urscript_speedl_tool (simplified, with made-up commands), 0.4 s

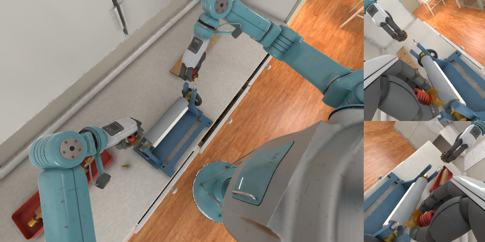R 43 507 369, 2 100 -1, -64 0 -77, 20, tips 15 28 124, 21 63 125, 4 63 125. L -145 507 131, 1 100 -2, -60 -1 -80, 20, tips 15 -29 124, 22 -64 126, 5 -65 125. Base. Camera 801, 1 93 35, 100 -1 0

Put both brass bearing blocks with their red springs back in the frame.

right: speedl(in_tool([-0.006, 0.005, 0.035, 0.00, 0.00, -0.07]), a=5)
right: rq_move(242)
right: set_thumb([0.000, 0.000, 0.000])
right: set_index([0.000, 0.000, 0.000])
right: set_middle([0.000, 0.000, 0.000])
left: speedl(in_tool([-0.008, -0.005, 0.033, 0.00, -0.01, 0.06]), a=5)
left: rq_move(241)
left: set_thumb([0.000, 0.000, 0.000])
left: set_index([0.000, 0.000, 0.000])
left: set_middle([0.000, 0.000, 0.000])
set_base([0.000, 0.000, 0.000])
